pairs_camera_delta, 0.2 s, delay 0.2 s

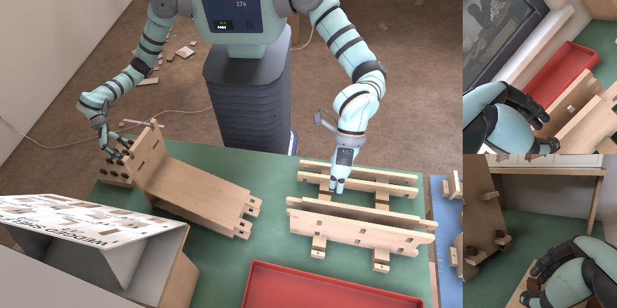R -371 -10 1070, 78 50 38, -26 81 -53, 19, tips 12 23 105, 18 55 105, 3 56 105. L 255 72 754, 15 57 81, 27 -81 52, 20, tips 12 -23 104, 18 -56 106, 4 -56 105. Base. Camera 1692, -15 -57 -81

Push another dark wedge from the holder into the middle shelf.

R: position x=+5 y=+35 z=+2 rotation rx=-0.2 ry=+0.4 rz=-0.2 grip=-4 thumb thumb_x=+0 thumb_y=+3 thumb_z=+0 index index_x=+0 index_y=-2 index_z=+0 middle middle_x=+0 middle_y=-3 middle_z=+0 | L: position x=+0 y=+0 z=+0 rotation rx=+0.0 ry=+0.1 rz=+0.0 grip=+1 thumb thumb_x=+0 thumb_y=+0 thumb_z=+0 index index_x=+0 index_y=+1 index_z=+0 middle middle_x=+0 middle_y=+0 middle_z=-1
